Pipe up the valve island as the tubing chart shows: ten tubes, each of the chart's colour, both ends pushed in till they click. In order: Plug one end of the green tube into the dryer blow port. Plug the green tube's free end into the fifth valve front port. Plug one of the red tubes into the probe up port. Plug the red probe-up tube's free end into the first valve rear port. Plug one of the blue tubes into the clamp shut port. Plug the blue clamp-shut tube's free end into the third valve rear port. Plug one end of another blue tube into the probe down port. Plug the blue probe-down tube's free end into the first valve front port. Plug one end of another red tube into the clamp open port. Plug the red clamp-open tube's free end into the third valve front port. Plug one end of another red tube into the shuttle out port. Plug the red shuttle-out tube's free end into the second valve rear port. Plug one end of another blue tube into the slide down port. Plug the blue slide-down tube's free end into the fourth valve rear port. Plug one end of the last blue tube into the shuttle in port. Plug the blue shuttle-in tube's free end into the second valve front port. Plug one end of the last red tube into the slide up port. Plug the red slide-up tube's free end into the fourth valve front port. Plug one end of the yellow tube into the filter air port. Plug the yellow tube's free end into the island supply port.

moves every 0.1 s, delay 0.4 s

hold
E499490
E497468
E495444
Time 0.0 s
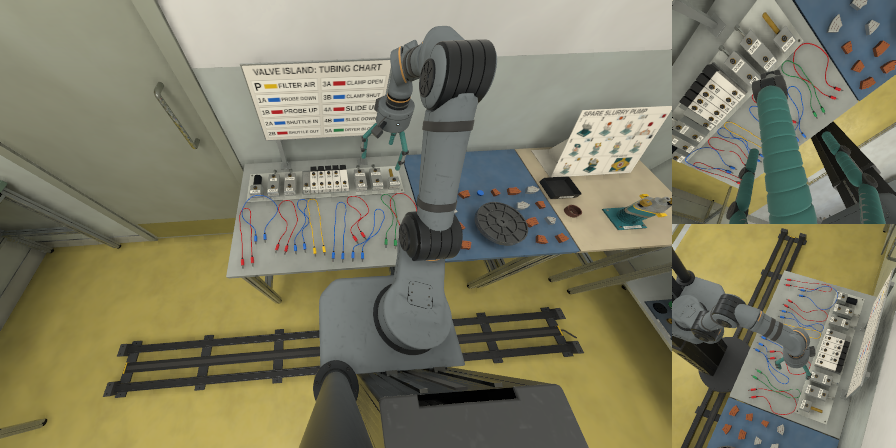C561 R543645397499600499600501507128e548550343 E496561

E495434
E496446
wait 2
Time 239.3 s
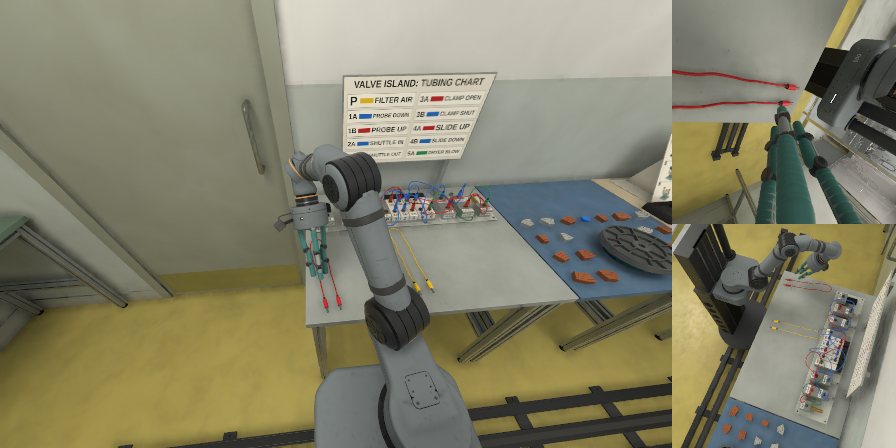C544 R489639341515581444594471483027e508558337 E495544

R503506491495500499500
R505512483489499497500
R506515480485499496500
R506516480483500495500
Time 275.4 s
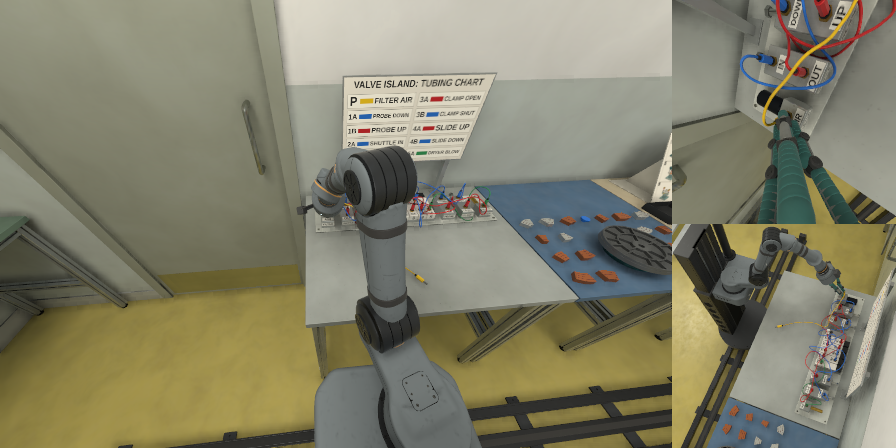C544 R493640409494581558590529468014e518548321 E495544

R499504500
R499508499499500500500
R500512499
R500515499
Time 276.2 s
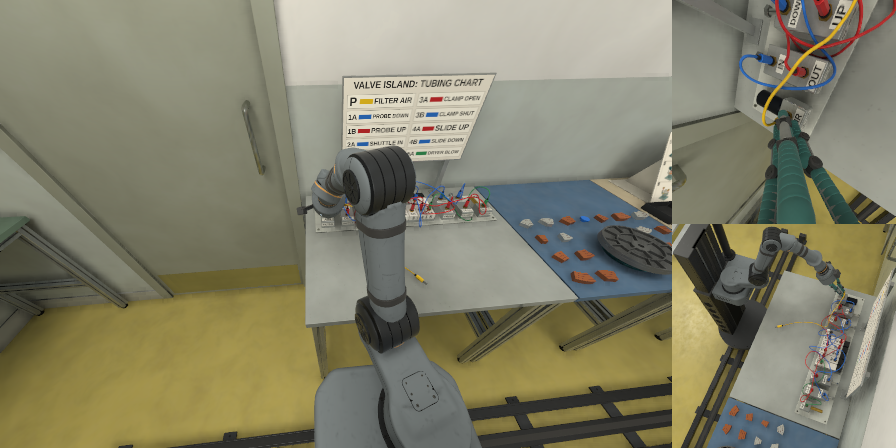C544 R492641409493580560590531469014e516548322 E495544

hold
hold
R500512499
R500506500
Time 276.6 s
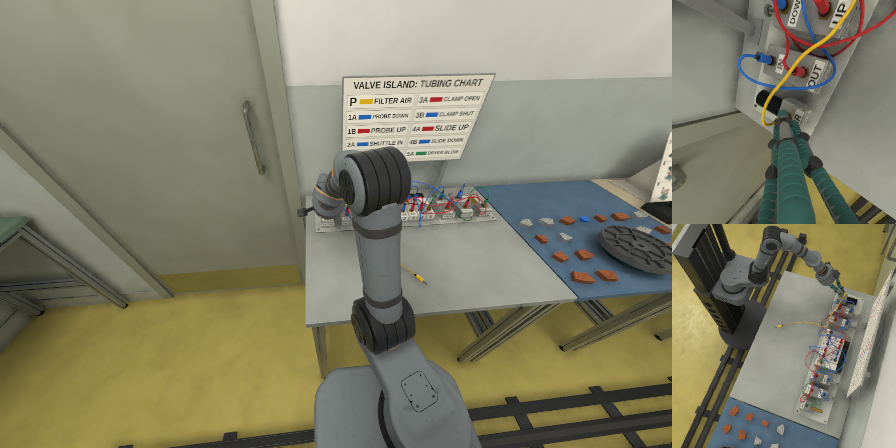C544 R492641409493579561590531470014e515548322 E495544

R500502500
R499499501
hold
hold
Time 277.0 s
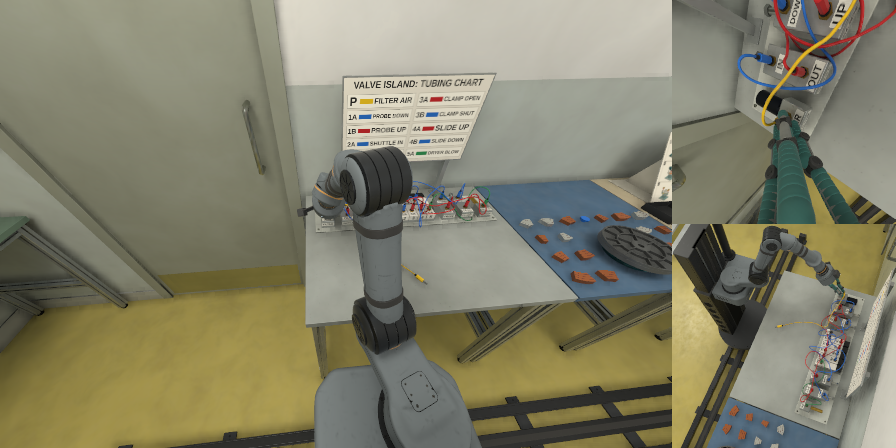C544 R493641409494580559590530469014e517548322 E495544

hold
R500498500
R500497500
hold
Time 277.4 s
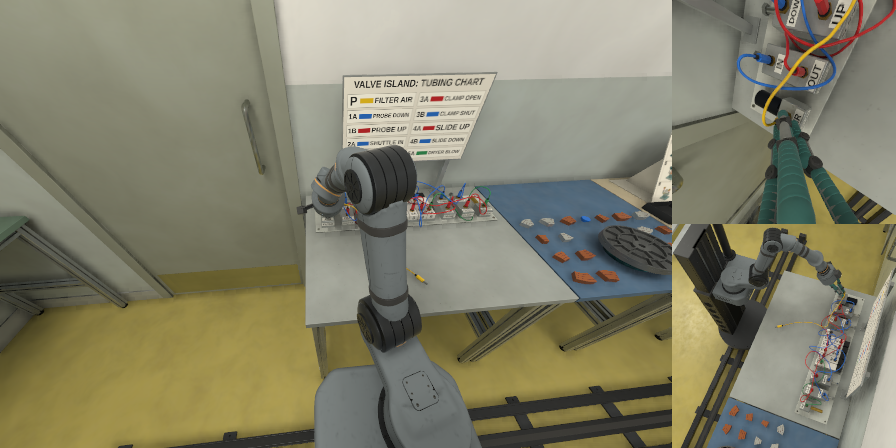C544 R493641409494582558590529468014e517548322 E495544

hold
hold
R500499499500500500500
hold
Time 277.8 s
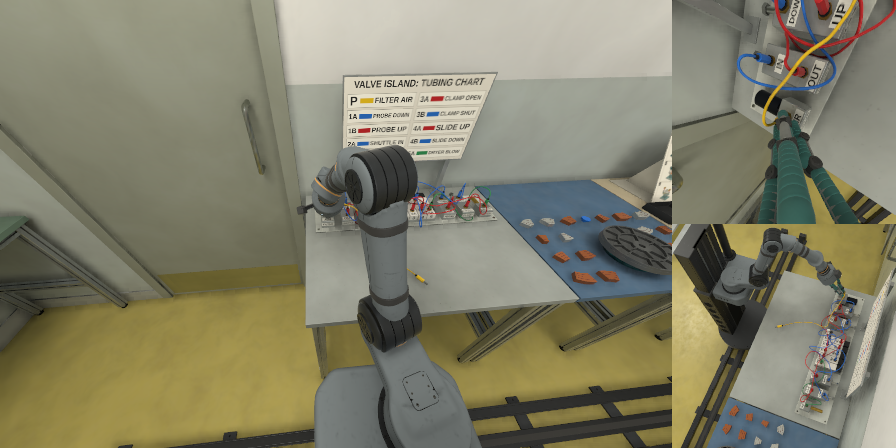C544 R493641409494582557590529468014e518548322 E495544

hold
hold
R500500500
hold
hold
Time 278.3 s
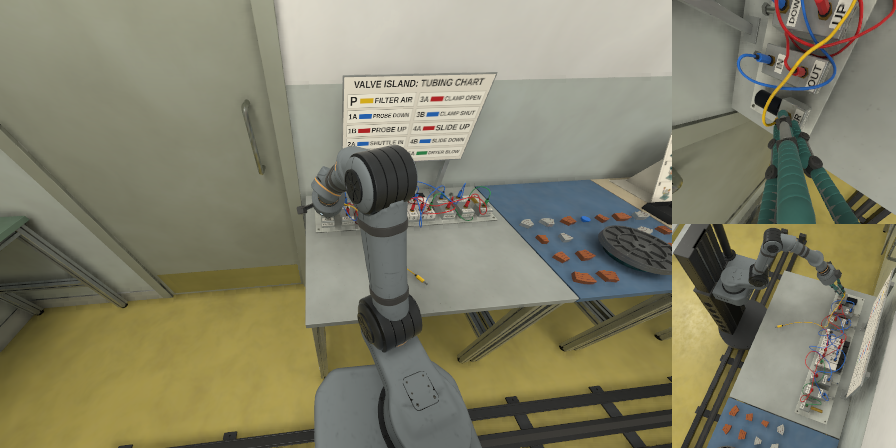C544 R493641409494582557590529468014e518548322 E495544

hold
R500500500500500500513
hold
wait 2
R501497497
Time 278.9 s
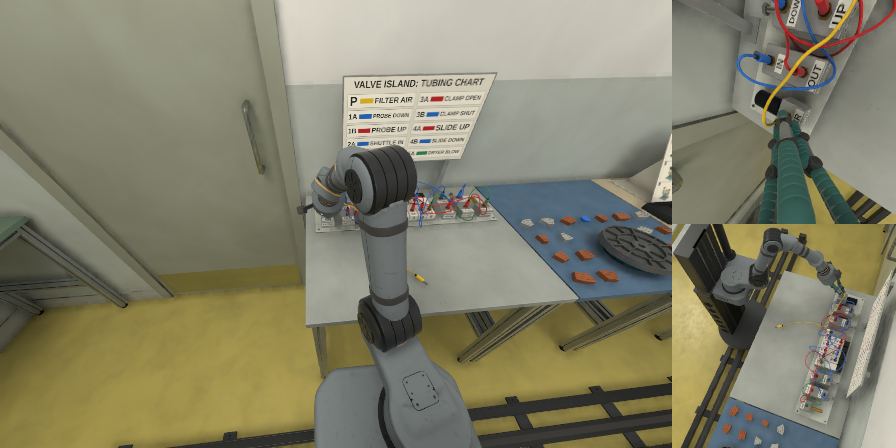C544 R493641409494582557590529468016e518548322 E495544

R501483489501500500500
R504469479
R511464470498499500500
R519467467494498499500
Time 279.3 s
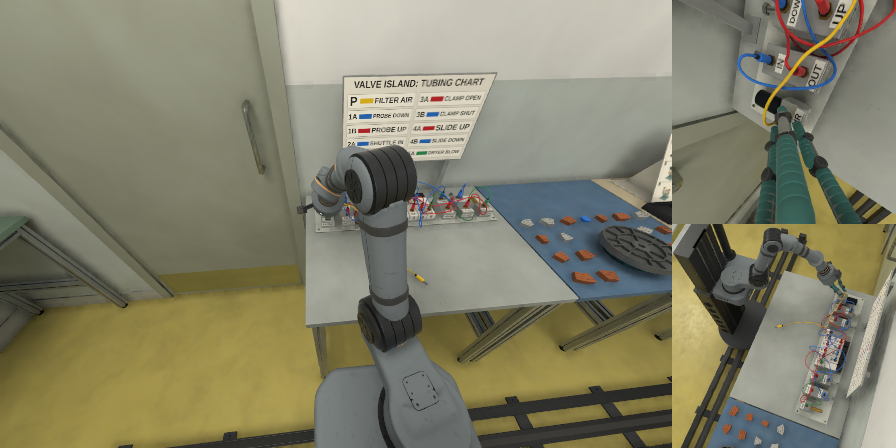C544 R493641409494582557590529468027e518548322 E495544

R527476468489495498500
R532486470485492498500
R533494475482491497500
R533499479481491496500
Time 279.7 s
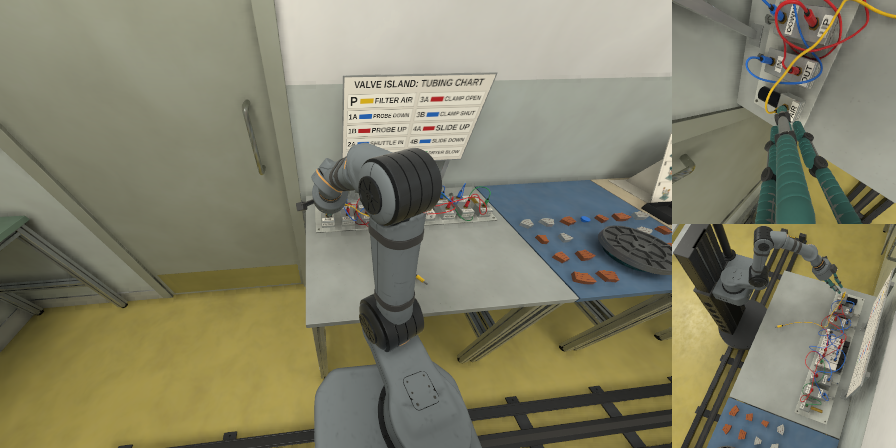C544 R496628399494582557591529469027e528544308 E495544

R531501481482491496500
R529501482483491496500
R529501483483491495500
R529503484483491494500
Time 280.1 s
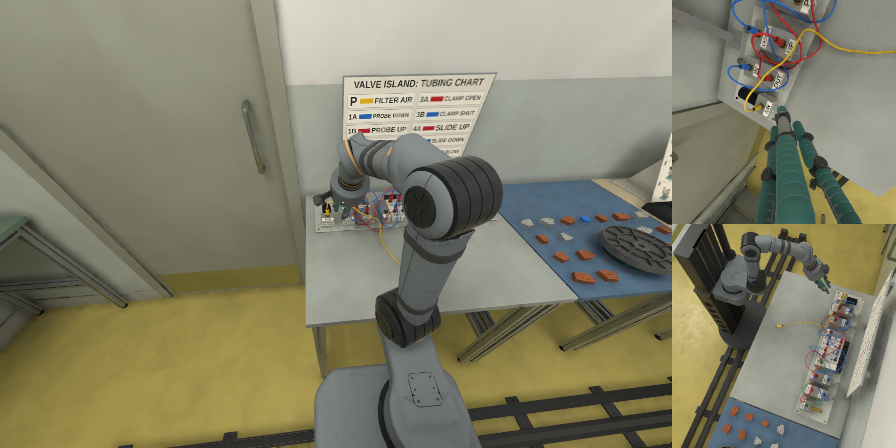C544 R509622387492592537595519474027e538544307 E495544

R528504484483492493500
R528505484483492492500
R527507485483491492500
R527509485484491492500
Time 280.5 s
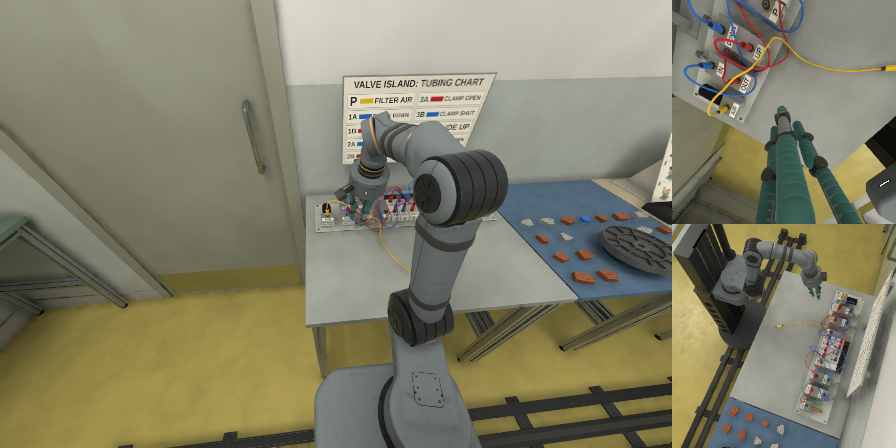C544 R524622378496599510599506486027e542545315 E495544

R527511485485492491500
R527512485485492490500
R527515485485491490500
R527518485485491490500
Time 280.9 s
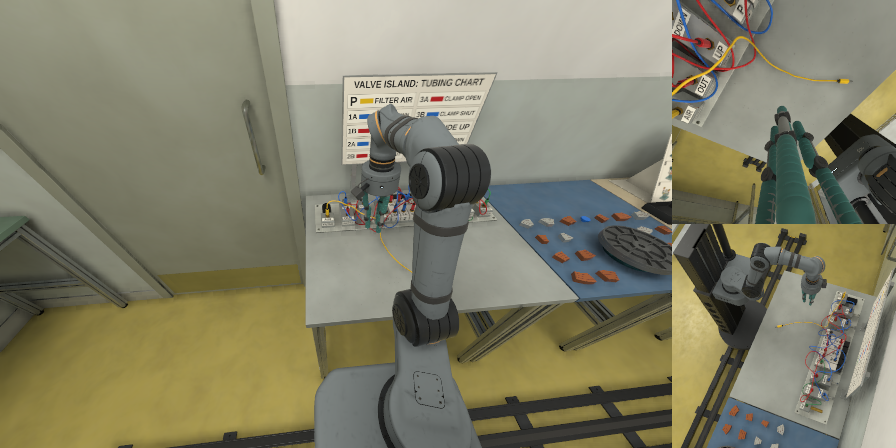C544 R535625372507599486600493499027e542548325 E495544

R528520484486491490500
R527521484488492490500
R523518486491494491500
R517514490494496494500
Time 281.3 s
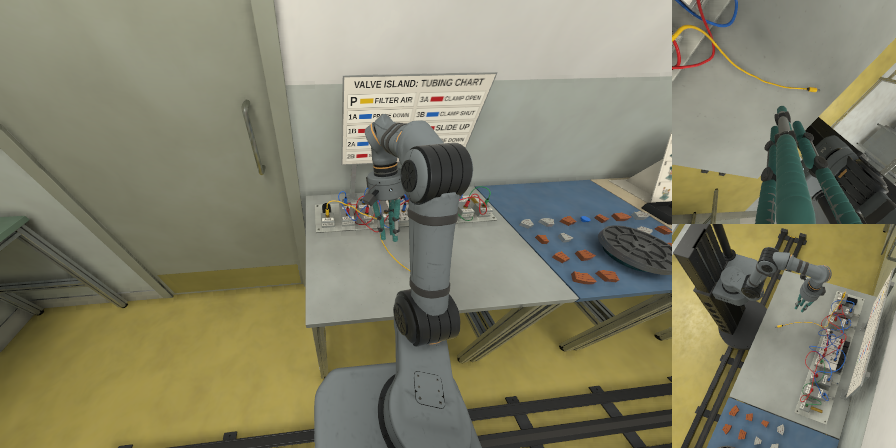C544 R546630366521593470597482513027e541552333 E495544

R509507495497498497500
R503502498499499499500
hold
hold
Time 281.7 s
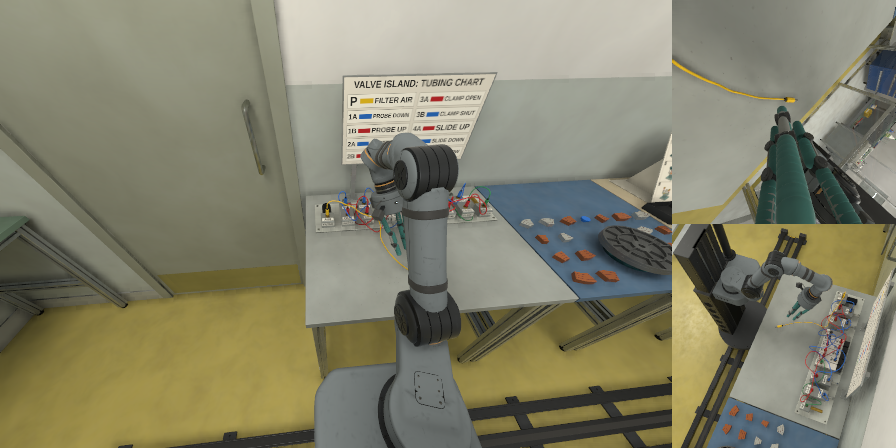C544 R556638360537583458592472527027e540555338 E495544

hold
R501501499
R506506494496501496500
R512511488491502492500
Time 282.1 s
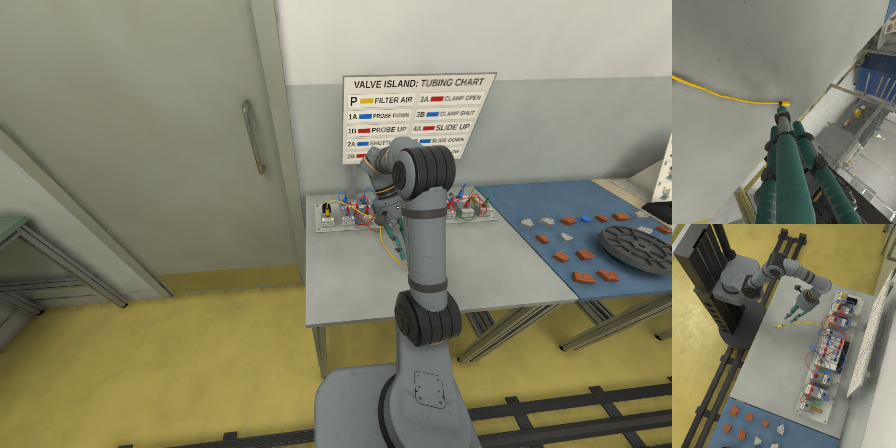C544 R558639359539582457591471528027e540555339 E495544

R513515486488503490500
R514516486487503489500
R513518487488503490500
R510520489490502491500
R506519493494501495500
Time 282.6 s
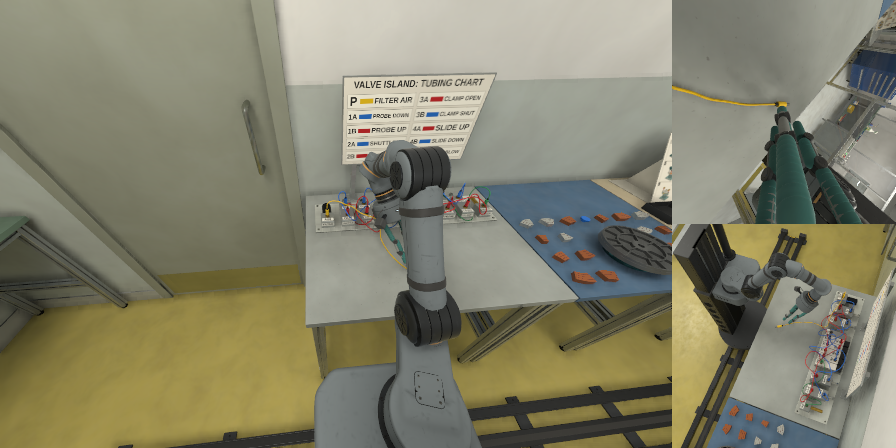C544 R562643355545572448589466529027e539559345 E495544

R503515496
R501507498
R500502499
hold
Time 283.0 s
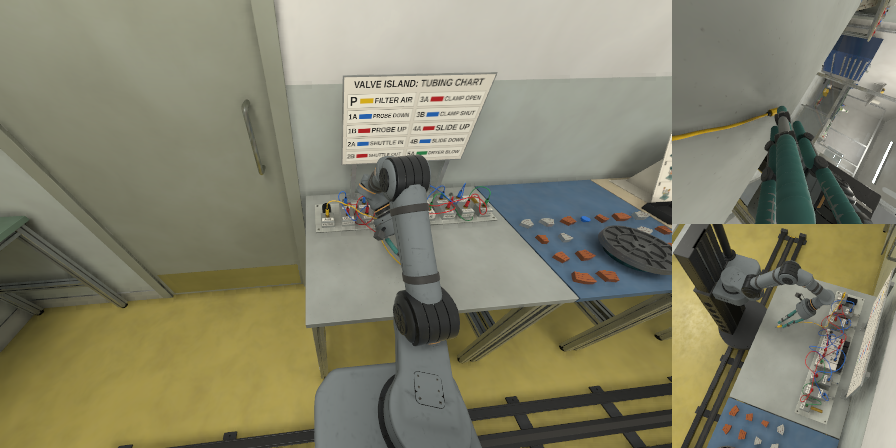C544 R566651350551558436585459532027e537570355 E495544

hold
hold
R500501500500500500472
hold
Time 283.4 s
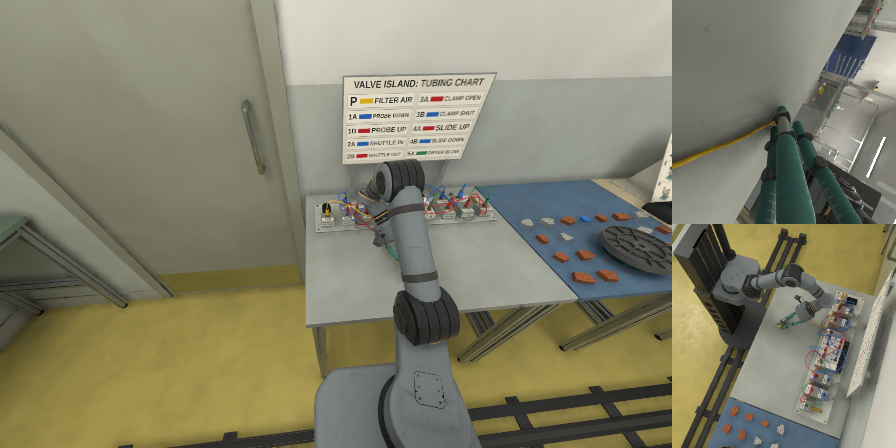C544 R567653350551557436585459532027e537570356 E495544

R500501501
hold
hold
hold
hold
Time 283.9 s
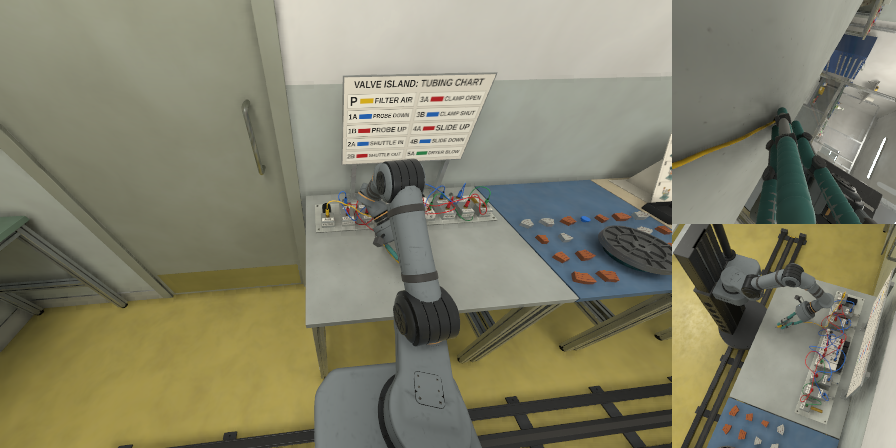C544 R567654350551557436585459532015e537571356 E495544

hold
hold
R501484500501501501500
R501467500503502503500
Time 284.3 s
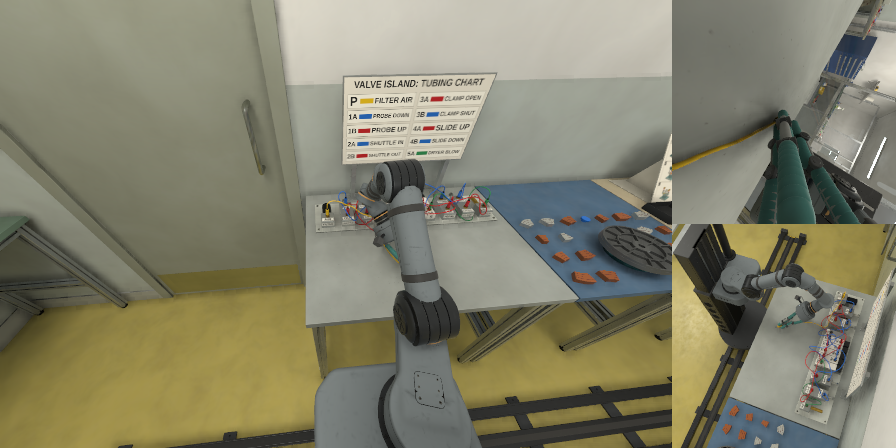C544 R567654350551557436585459532014e537571356 E495544

R501456501508504506500
R501452505511505508500
R500455512513506509500
R499462518513507509500
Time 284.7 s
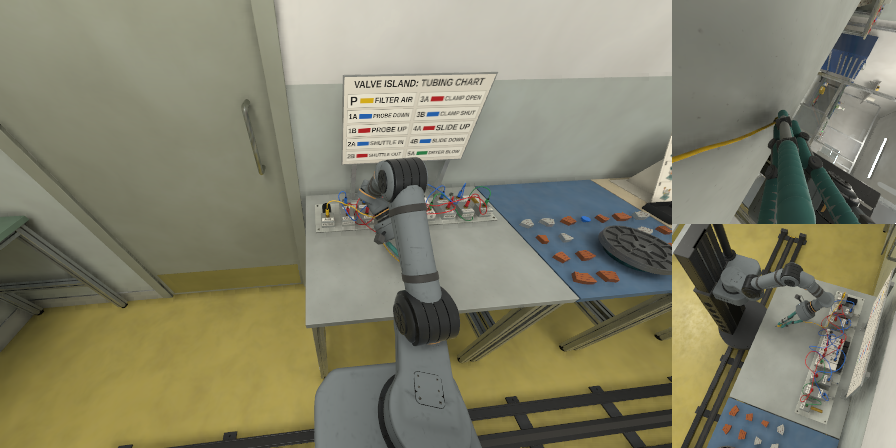C544 R567645350548562438588461529014e539566352 E495544

R497472523513507508500
R496479527514507508500
R495485528515507509500
R495489528516506509500
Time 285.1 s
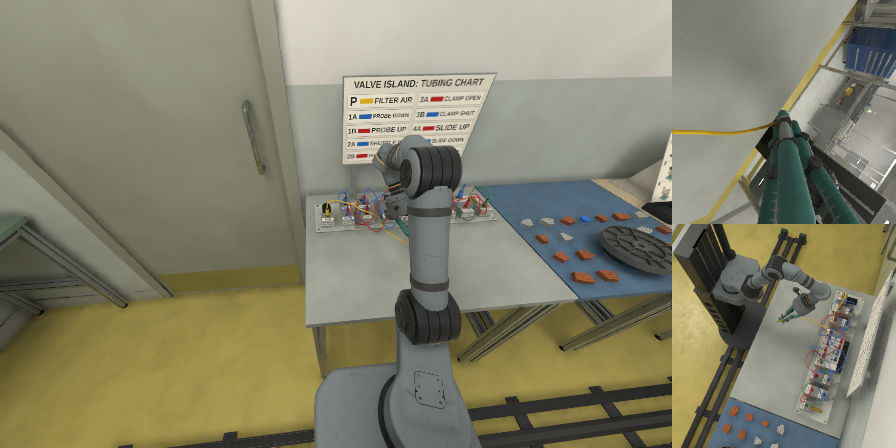C544 R566628355534578448594469515014e546554338 E495544

R495491527516506508500
R495492527517507508500
R495493527517506507500
R495493526517506507500
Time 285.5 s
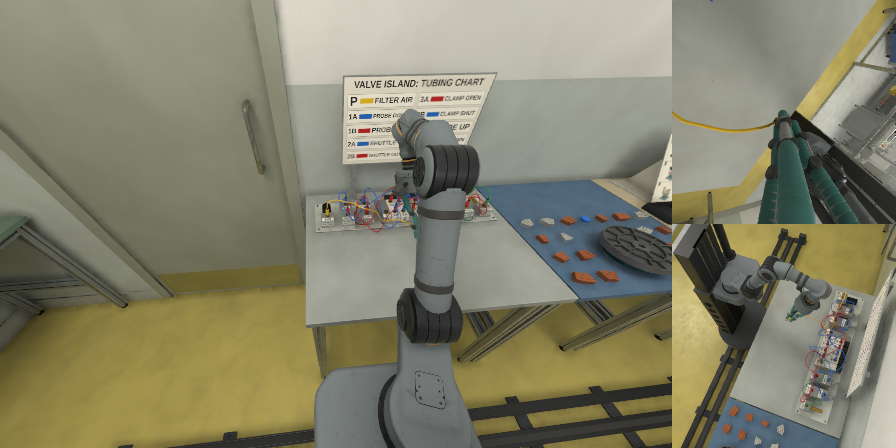C544 R564621367519591463598480500014e550553335 E495544

R494493526518507507500
R494493526518507506500e508492480
R494494526518506506500
R494494527518506506500
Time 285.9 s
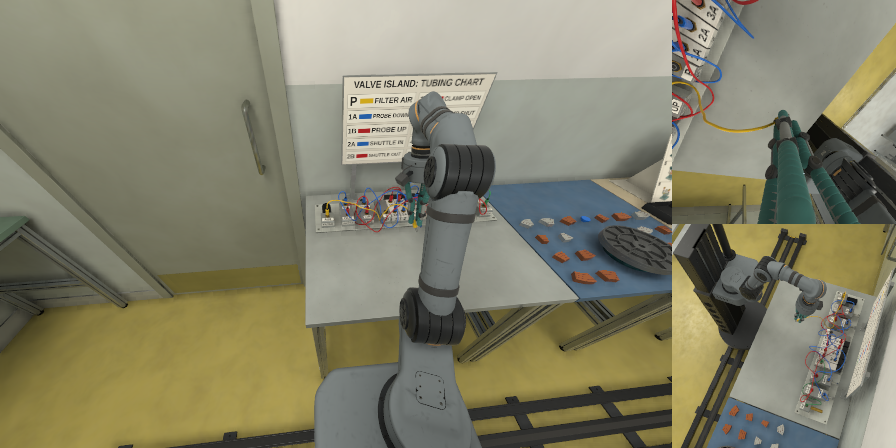C544 R561617379504599488599494486014e553551331 E495544

R493494528519507505500
R492495528519507505500
R491497528519506505500
R491501530518506504500
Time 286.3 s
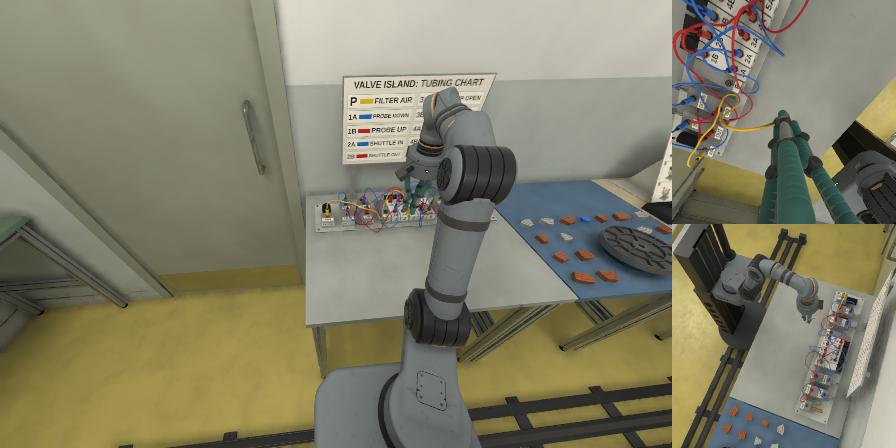C544 R558615391496599514597507476014e556548324 E495544

R490509532518506503500
R489518532518506503500
R491530526516505502500
R493537519512504502500
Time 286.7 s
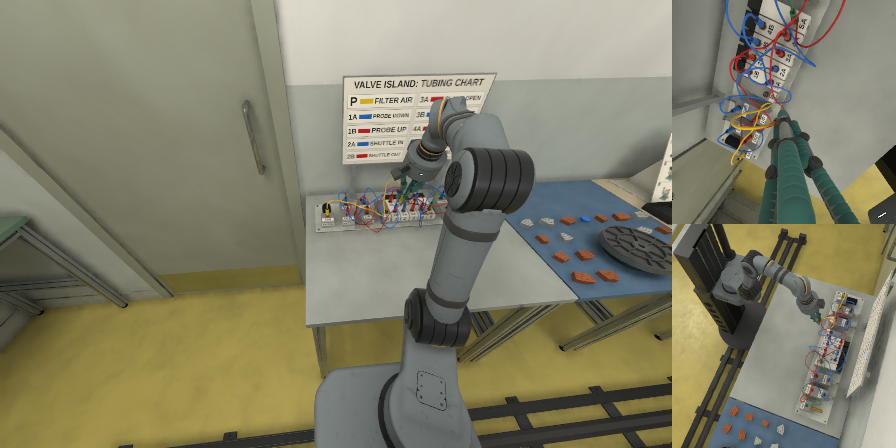C544 R555615403493592539593520470014e554546317 E495544

R495534513507503501500
R498525508503501500500
R499514503
hold
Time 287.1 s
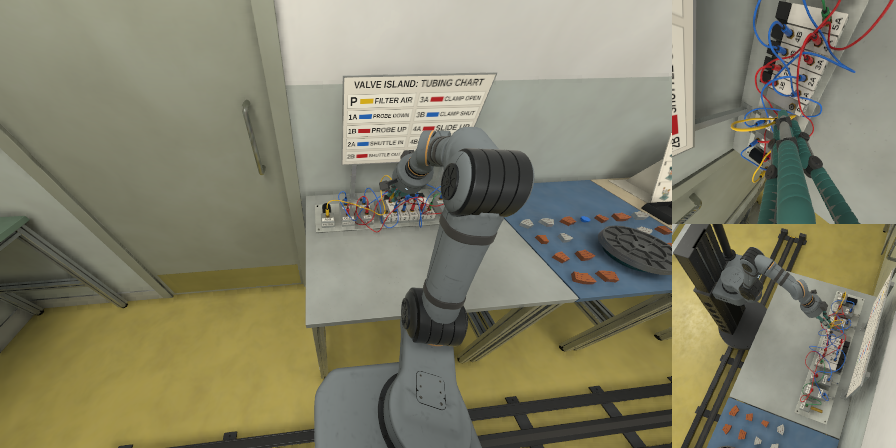C544 R551628413493582557590529469014e553545317 E495544

hold
hold
hold
hold
